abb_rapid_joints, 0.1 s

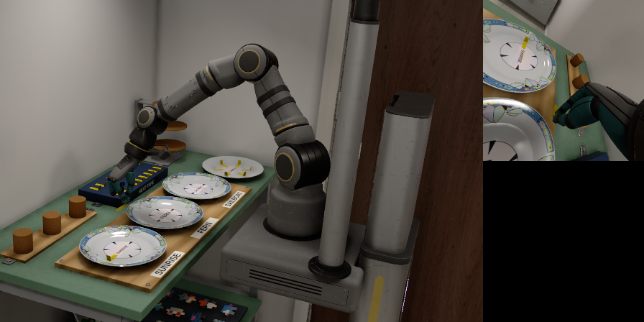R joints 34 36 32 101 13 34 -74, 511 12 64, -8 -12 -99, 59 80 -14, 0, tips 12 32 105, 14 41 105, 5 37 59. Torso joints 539. Base. Camera -238 1326 731, 30 -89 -34, -94 -34 8
MoveAbsJ [34.1,36.3,32.0,101.0,13.1,33.8,-73.5], vmax, fine, tool0;
g_MoveTo 0.0;
Set_thumb [12.4,31.8,104.8];
Set_index [14.2,41.2,104.9];
Set_middle [5.2,36.8,59.2];
Set_torso [539.5];
Set_base [0.0,0.0,0.0];

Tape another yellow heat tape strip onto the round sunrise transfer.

MoveAbsJ [33.5,33.2,39.2,109.7,12.7,36.3,-85.1], vmax, fine, tool0;
Set_thumb [12.7,36.0,103.8];
Set_index [14.2,40.2,104.9];
Set_middle [5.1,36.8,59.1];
Set_base [-0.1,-0.1,0.0];
